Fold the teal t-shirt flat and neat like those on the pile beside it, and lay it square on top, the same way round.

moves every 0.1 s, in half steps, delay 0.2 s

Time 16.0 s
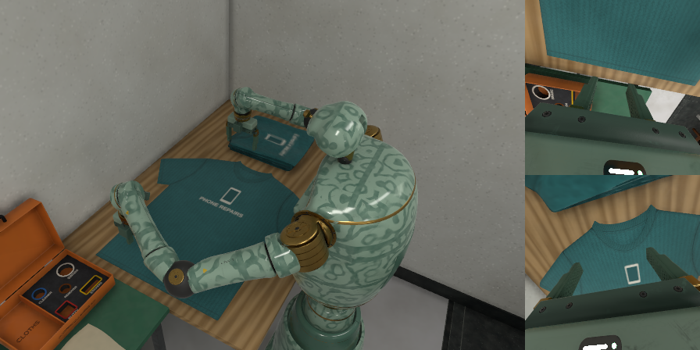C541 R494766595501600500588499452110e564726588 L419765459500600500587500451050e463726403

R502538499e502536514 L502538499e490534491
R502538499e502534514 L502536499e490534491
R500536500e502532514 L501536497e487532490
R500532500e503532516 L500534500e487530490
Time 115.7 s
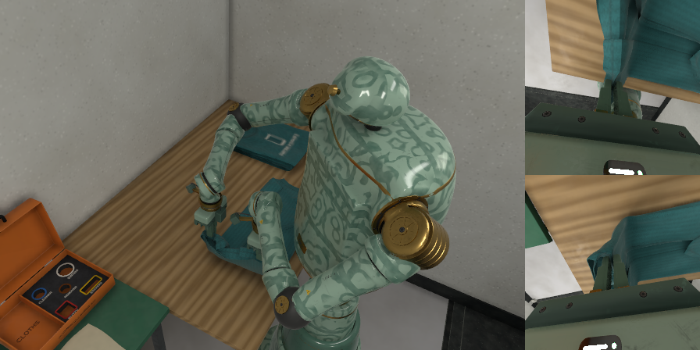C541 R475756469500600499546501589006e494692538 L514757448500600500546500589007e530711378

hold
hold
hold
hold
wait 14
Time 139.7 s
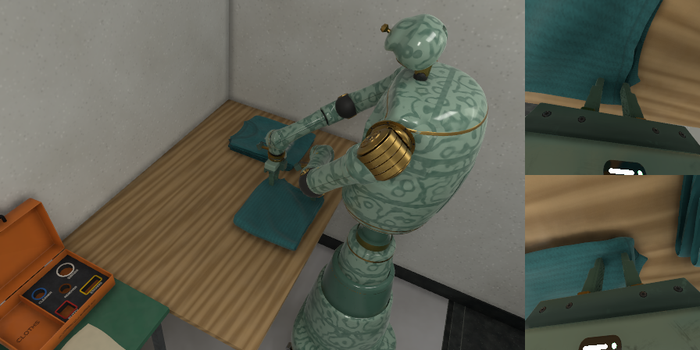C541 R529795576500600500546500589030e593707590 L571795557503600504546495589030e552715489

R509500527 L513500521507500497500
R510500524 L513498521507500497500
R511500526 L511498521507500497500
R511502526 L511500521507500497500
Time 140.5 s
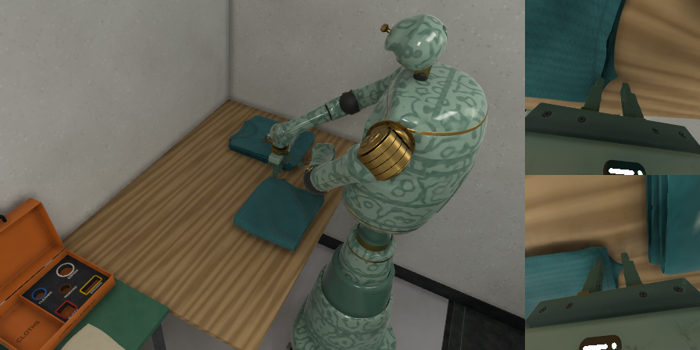C541 R533793586500600500546500589030e597706597 L576794565507599514546485588030e555714491

R495454489 L495452489493500503500e475486502
R491448482 L490446480491500504500e472488494
R486444471 L485446469489500505500
R481450460 L479452459489500505500
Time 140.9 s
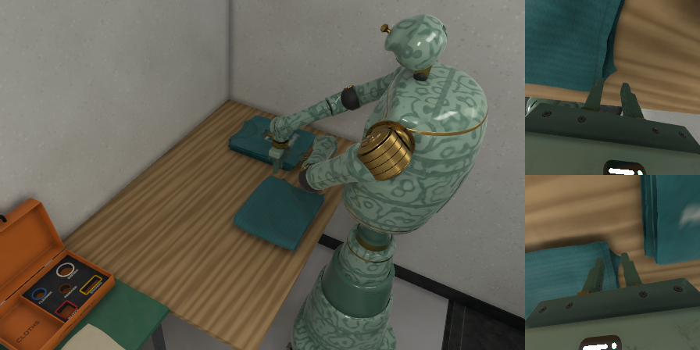C541 R532784584500600500546500589030e598703601 L574784563505599509546490588030e550712491

R481464465 L480466463493500503500
R490484480 L490484480
R498496496
L500500500498500501500
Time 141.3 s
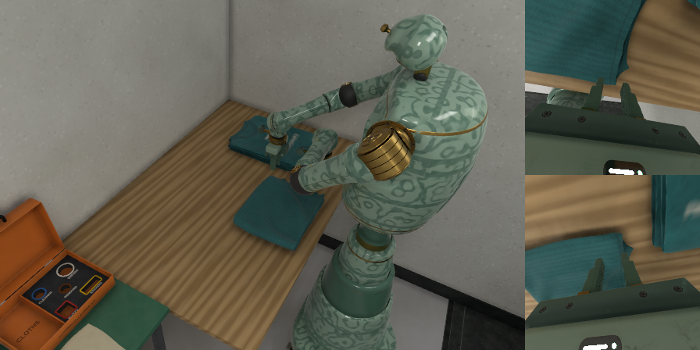C541 R528776578500600500546500589030e595701600 L571776556503600505546495589030e544711487

hold
hold
hold
hold
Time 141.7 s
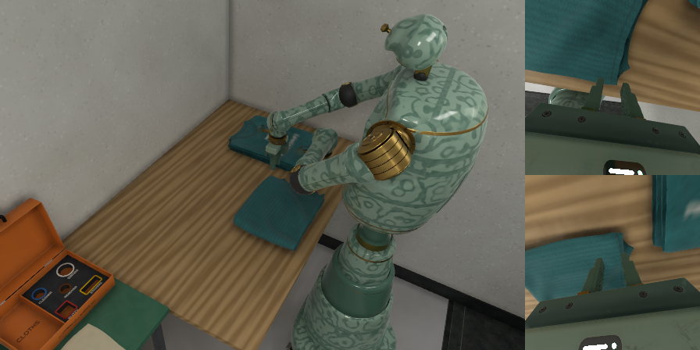C541 R529776578500600500546500589030e595701600 L571776556503600504546495589030e544711487

hold
L501500497 B500501503
B501504513
B502510527
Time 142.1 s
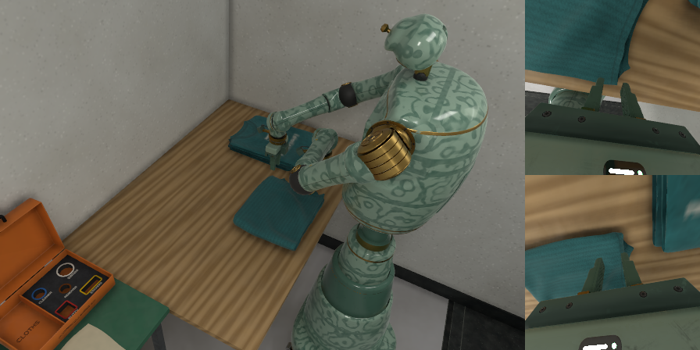C541 R528776578500600499546500589030e594701600 L571776556502600504546496589030e544711486

B503515540
B503519551
L499498498 B503523562
B504525568
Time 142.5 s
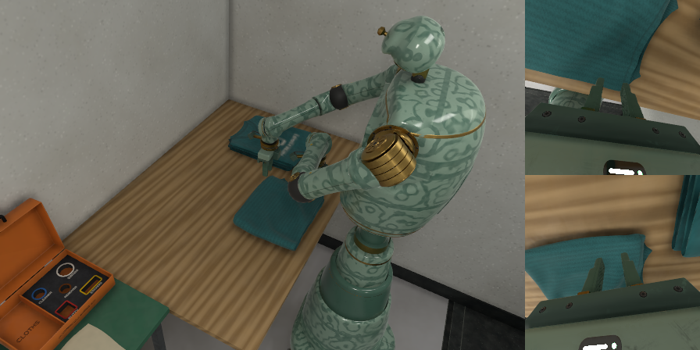C541 R516776562500600499535500593030e579701591 L561776545502600504535496593030e542711473

B504526572
B504527572
B504527571
B504525567
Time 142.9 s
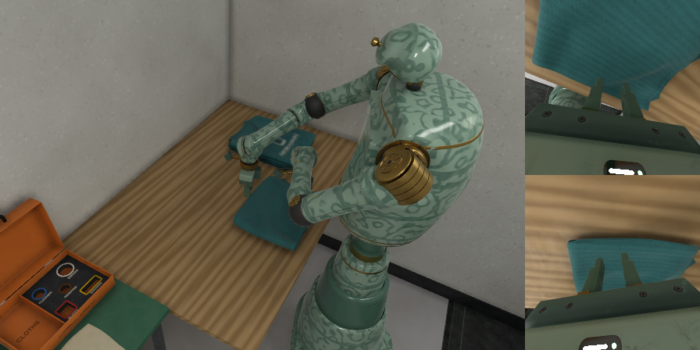C541 R499776530501600500515500599030e554701572 L546776522501600504515496599030e543711448

B504522560
B503518550
B502514538
B502509523
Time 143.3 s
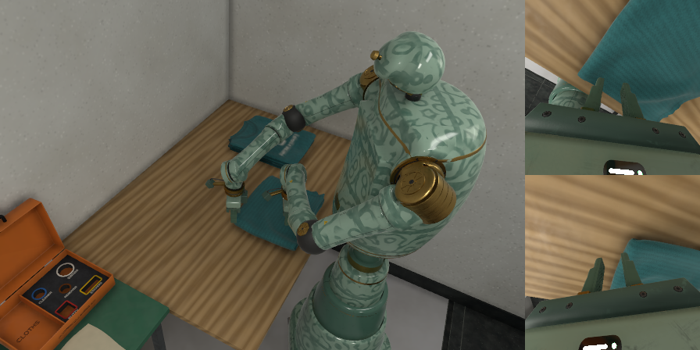C541 R489776499501600500497500600030e536701551 L537776501500600505496495600030e548711427

B501504510
hold
hold
hold
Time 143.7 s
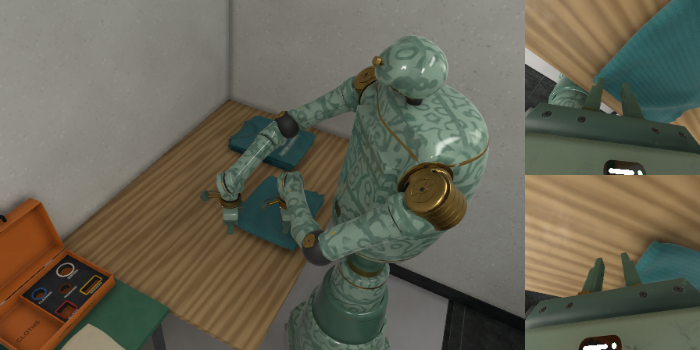C541 R488776492501600500492500600030e533701545 L536776495500600505492495600030e550711423

hold
R504504511502508500516 L503504496502508500516
R510508524506518499500 L503508496504518499500
R515510531509522497500 L505510495506522499500
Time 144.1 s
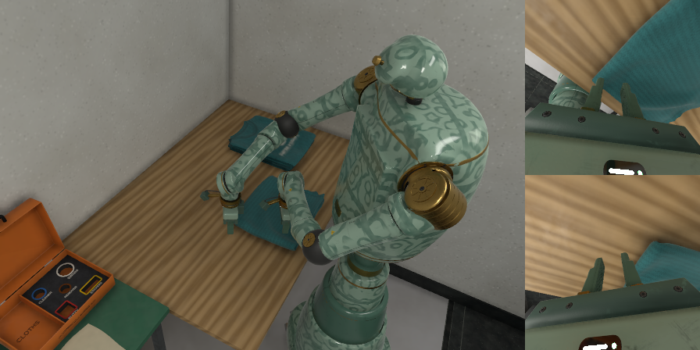C541 R488777493501600500495500600038e533702546 L536777495500600505494495600046e550711422

R515512533509524497500 L505512495506524499500
R514514535508526499500 L505516493506528499500
R516516537510528500500 L505518493508528499500
R518518538511528498500 L505516493508528499500
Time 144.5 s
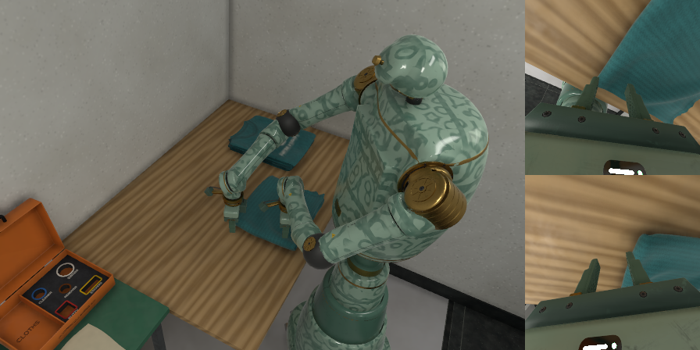C541 R491779500502600506513493599046e535702550 L537780494503600509513490599046e550712419

R516518535509526497500 L505516493506526499500
R515518533508524499500 L503518494506524499500
R513518531508522499500 L503520494506522499500
R512516524506518499500 L505518495504518499500
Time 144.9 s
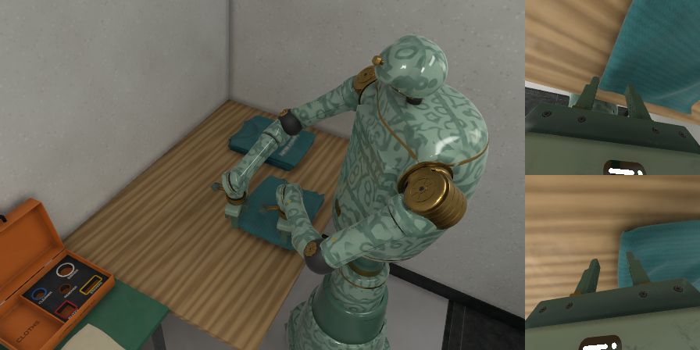C541 R495783508505599512533487594046e537704553 L538784493506599514533485593046e551713416

R511516520504514499500 L505516495504514499500
R508514515504510499500 L503516496502510500500
R504514511504508499500 L501514496502508500500
R503512505502506500500 L502512498502506500500
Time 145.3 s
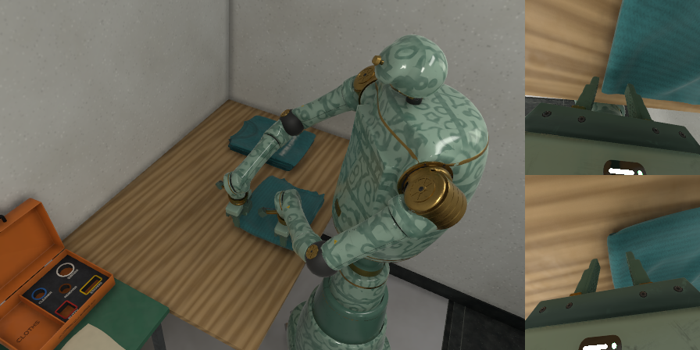C541 R497787513508598516543483589046e538705553 L538788492508598516543482589046e552714416

R504508503 L502510498
R502504500
R500500500500500500500 L500500500
hold
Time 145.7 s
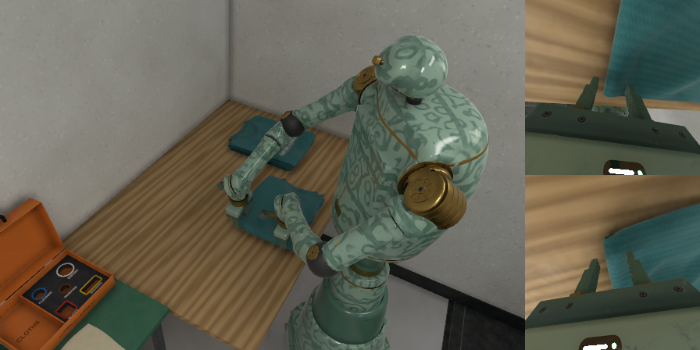C541 R497789514508598516545482587046e539706553 L539790492508598517545481587046e553715416

hold
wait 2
R500506500 L500504500
R500512500 L500512500
R502514500 L502516500
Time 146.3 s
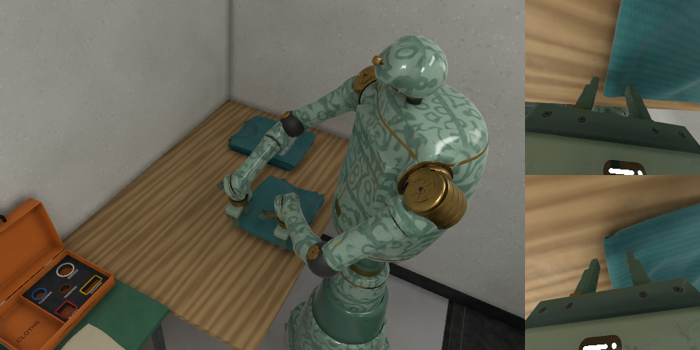C541 R497790514508598516545482587046e539706552 L538790492508598517545482587046e553715416

R502516500 L502518500
R502520500 L502520500
R500520500 L502520500
R500520500 L500520500
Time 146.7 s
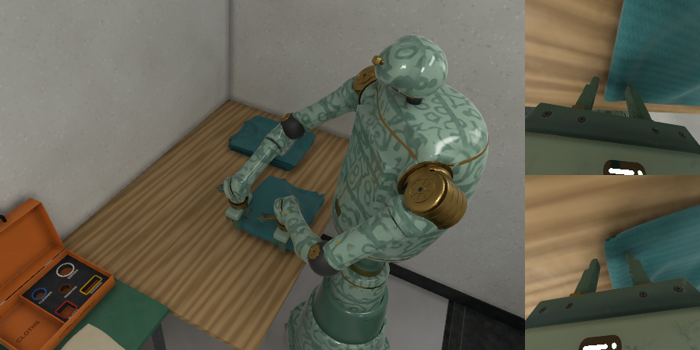C541 R497794514509598516545482587046e539707550 L539794492508598516545482587046e554716417

R502520500 L500518500
R500516500 L502516500
R500512500 L502512500
L500508500
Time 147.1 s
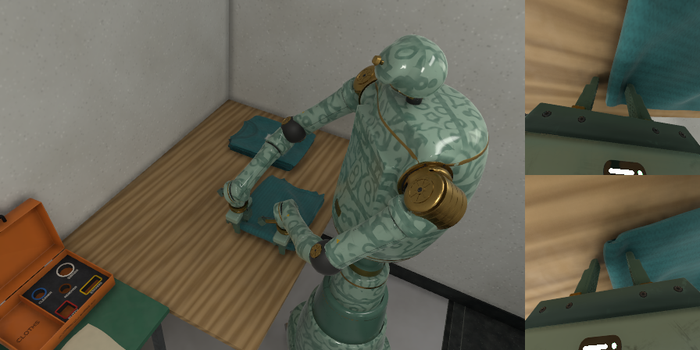C541 R497798514509598516545482587046e540708547 L539798492508598517545482587046e556716419

hold
hold
hold
R502504502500500500496 L500504502500500500496
R501502504500500500492 L501502504500500498492
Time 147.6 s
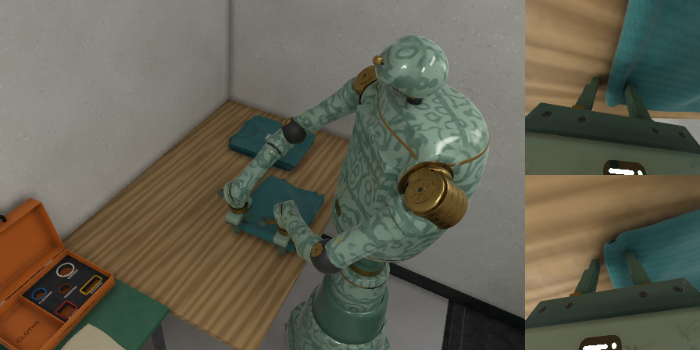C541 R497798514508598516545482587046e540709547 L539799492508598516545482587046e556716420

R503502505500500498500 L503502507502500498500
R503502505502500498495 L503502505504500499496
R503502505504500499500 L504502503504500499500
R502502502504500499496 L502502502504500499496
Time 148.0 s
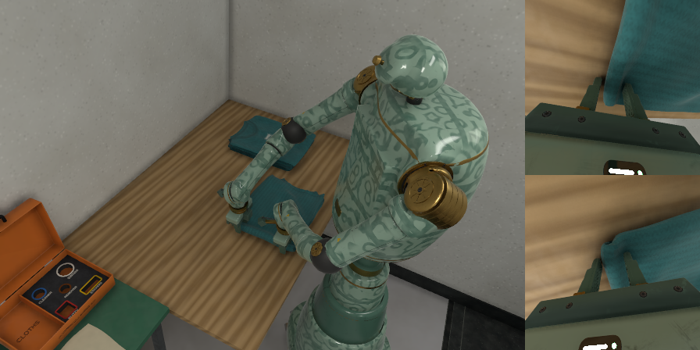C541 R498798515509598518545480587034e540709547 L539799493509598518545480587034e556717420

R501502504505500497500 L503502505505500497500
R503502505505500497495 L503502505505500497495
R503502505505500497500 L503502505507500497500
R503502505507500497495 L502502502507500497496
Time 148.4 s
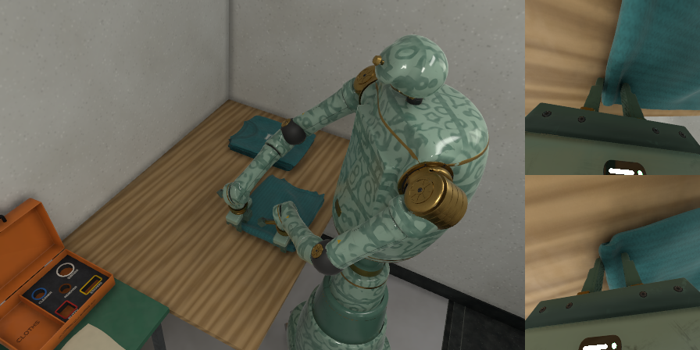C541 R498798515511597521545476586027e539708545 L540799494511597521545476586026e556717419

R503502505507500497500 L503502505507500495500
R503502505507500495495 L501502504509500495495
R503502505507500495500 L503502505509500497500
R503502505507500497494 L504502503505500497494
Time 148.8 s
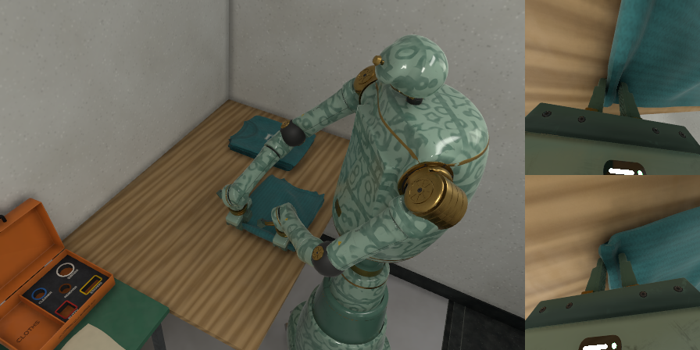C541 R499798516514596526544470585019e538708542 L540799495514595527544470585019e557717418

R503502507 L503500505
R503502507500500500493 L503500505500500500493
R503502507500500500500 L503502505
R503502507 L506504503
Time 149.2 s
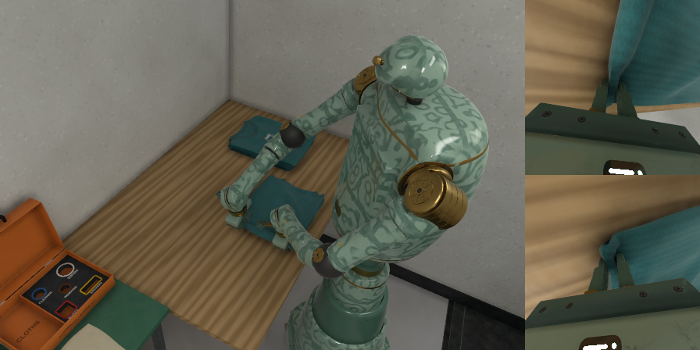C541 R499798516515595529543468584014e538708541 L540798495515595529544467584013e557718417

R503502507 L504502503
hold
hold
R501504504500500500490 L502504500500500498492
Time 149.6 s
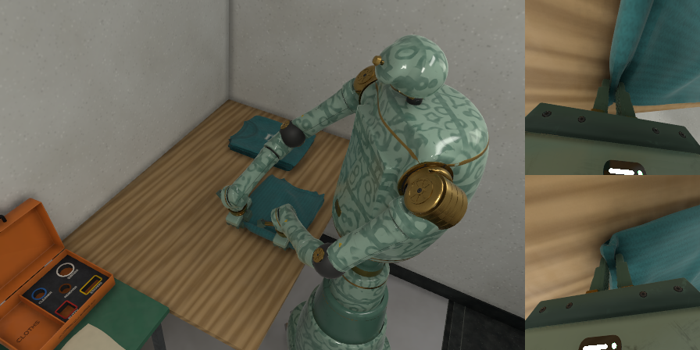C541 R499797517515595529543468584013e538708542 L540798496515595529544467584013e557718418

hold
L502504500500500500497
R501506504500500500497
R501506504500500500495 L502506498498500500495
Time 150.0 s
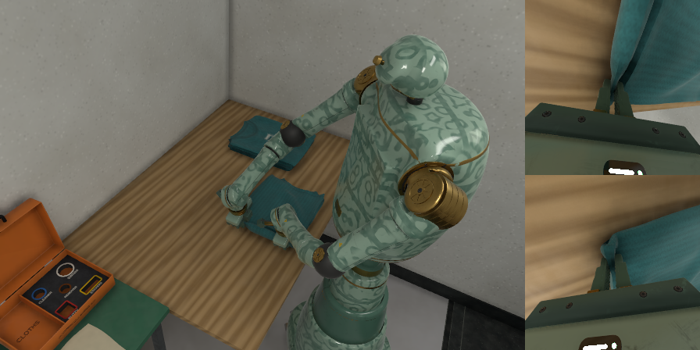C541 R499797517515595529543467584010e538708542 L541798496515594530543466584009e557718417

R501506504500500500494
hold
hold
hold
hold
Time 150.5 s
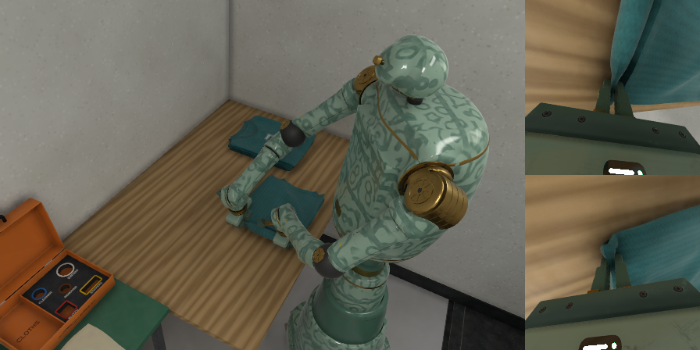C541 R499797517515594529543467584011e538708542 L541797496515594530543466584009e557718417

R501494504 L502494500
R501480506 L504482503
R501472508498502502495 L501472504498500502500
R499466506 L499464504498500502500
R499462504498500500500 L499462504
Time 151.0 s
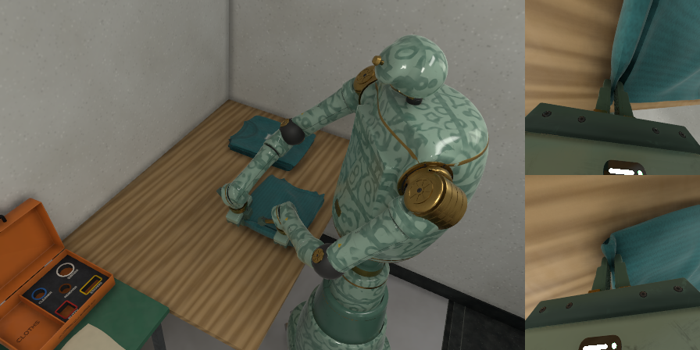C541 R499794518515595528544468584008e538707546 L541794496514595529544468584008e556717416

R499460504498500500500 L499460504498500500500e480484497
R497458506498500502500 L499458504496500501500
R497456504498500502500 L497456504
R498454502496500501500 L497454504496502501500
